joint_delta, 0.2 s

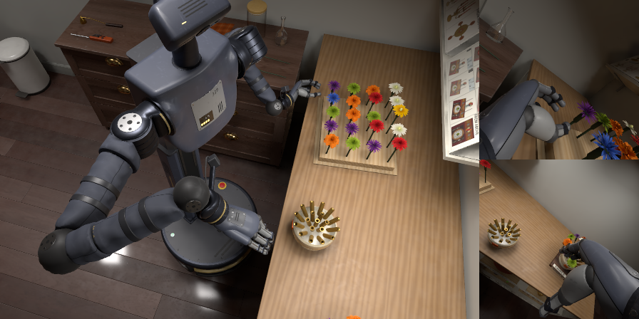R joints 91 70 -66 128 -93 77 -150, 442 -220 1240, 0 -1 -100, 87 49 0, 96, tips 15 -12 123, 21 106 124, 4 106 125, -13 107 122, -28 104 102. L joints -50 28 4 101 113 79 32, 173 587 905, 75 64 -13, 64 -76 -5, 28, tips 15 -25 125, 24 -68 126, 6 -68 125, -10 -40 66, -22 -39 59. Torso joints 819. Base. Camera 650 -461 2076, -36 40 -84, 75 66 -1

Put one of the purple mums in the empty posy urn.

Rt500500500 L501500502498508496496500t500500500i500501500m500500500r500500500l500500500 B500500500
